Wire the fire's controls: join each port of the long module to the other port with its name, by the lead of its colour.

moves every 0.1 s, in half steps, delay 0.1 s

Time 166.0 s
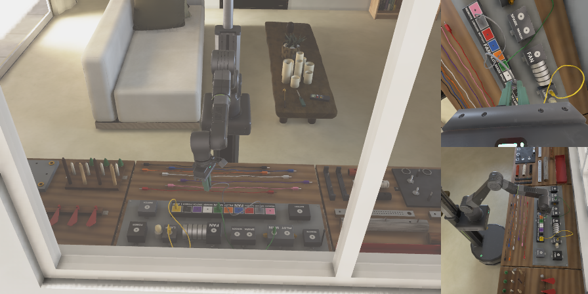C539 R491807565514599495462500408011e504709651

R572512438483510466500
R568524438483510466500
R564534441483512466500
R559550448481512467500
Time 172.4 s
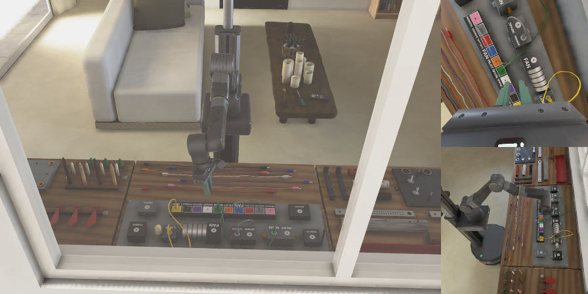C539 R488807565514599495465500406019e503712649

R426506569511486537500
R426508569511486537500
R426510569511488537500
R426514569509488535500
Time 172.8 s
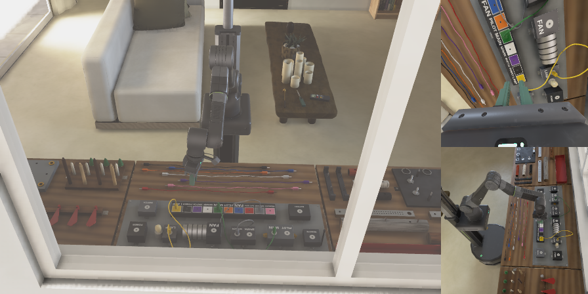C539 R471809579487599503474500403019e503706654

R425518567509486535500
R427522567509488537500
R429526566507488537500
R429530566505488538500
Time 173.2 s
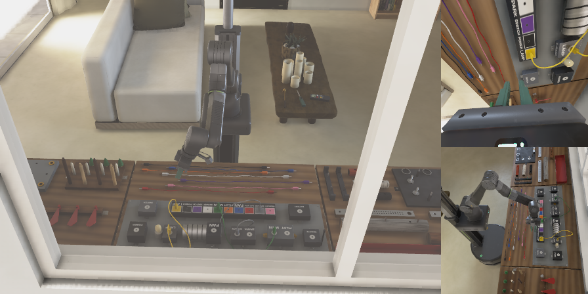C539 R455813593461592507483500401019e501703658

R431538564505488538500
R436546559505488538500
R441556554503486536500
R450566546501486536500
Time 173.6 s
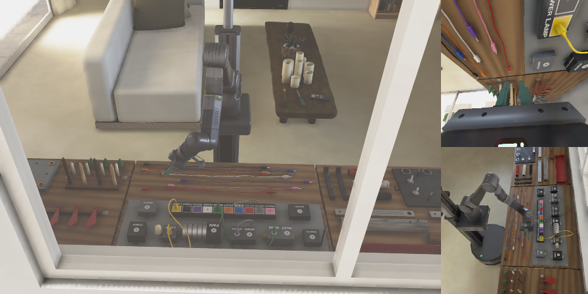C539 R440822607436577505492500400019e497704657

R462576536500488535500
R474578525499490529500
R485564515500492520500
R493542507500496510500
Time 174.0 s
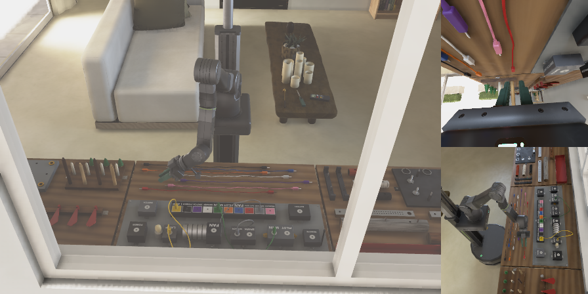C539 R432839614420560500501500400019e489717648

R499520504499498504500
hold
hold
hold
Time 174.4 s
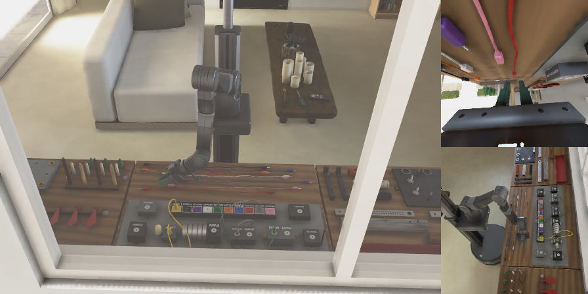C539 R432843614418558498502500400019e486724644

R486502501500502500500
R467508500500504500500
R452514503500504500500
R443516503500504500500
R442518503500506500500
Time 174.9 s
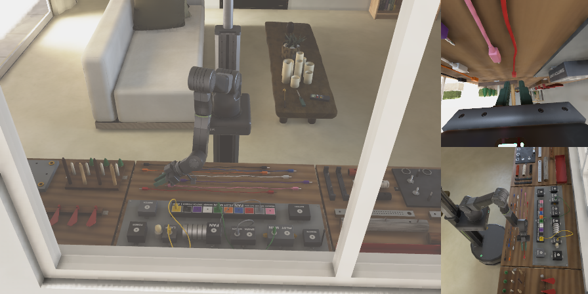C539 R425845614418558500500500400019e481726644

R449520501
R468524502500502500500
R486528503
R498520500
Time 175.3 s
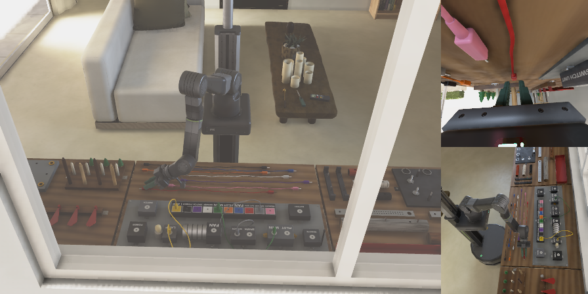C539 R414850614418558503497500400019e473732644

R502510502
R502502502
hold
hold
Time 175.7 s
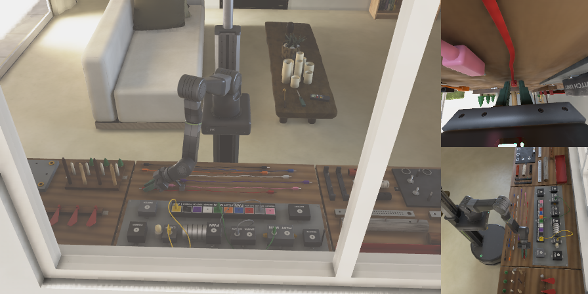C539 R414853614418558503497500400019e472735643

R502500502500500500481
hold
hold
hold
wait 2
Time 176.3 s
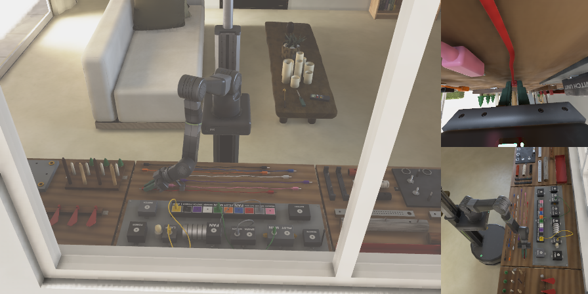C539 R414853614418557503497500400011e472735643

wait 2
R503484504500502498500
R504466501499502496500
R510436498498504488500
R520416496498506480500
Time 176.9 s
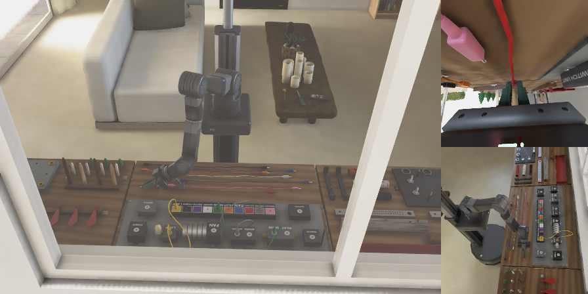C539 R415848614420560504496500400011e473731644

R531408492499508476500
R542410488499510472500
R556414483496512470500
R569422479496512468500
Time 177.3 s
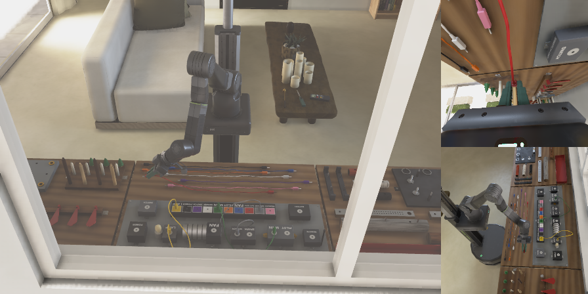C539 R422829612433574507489500401011e482713653

R581434474496510468500
R589444473496510466500
R594452470494512467500
R600460469494512467500
